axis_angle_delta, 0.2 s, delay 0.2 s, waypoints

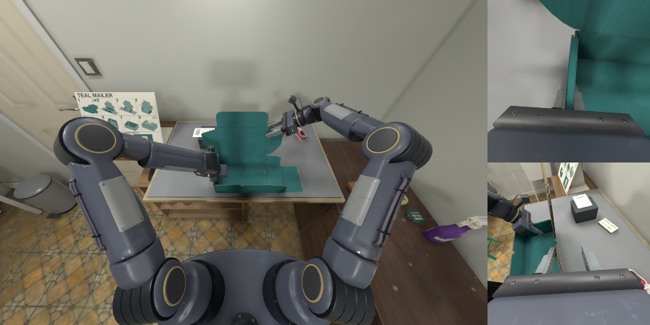R 627 -116 1111, 13 81 -58, 98 -18 -3, 50. L 511 127 934, 42 1 -91, 1 -100 0, 9. Base. Head 0 50. Camera 52 0 1586, 64 0 -77, 0 -100 0

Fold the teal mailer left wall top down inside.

right position: -2.1 -7.7 3.1; rotation: 0.07 -0.13 0.99 0.4; gripper: 1.4
left position: 0.5 0.0 0.0; rotation: 0.29 0.79 -0.53 0.5; gripper: 0.0
base: 0.0 0.0 0.0
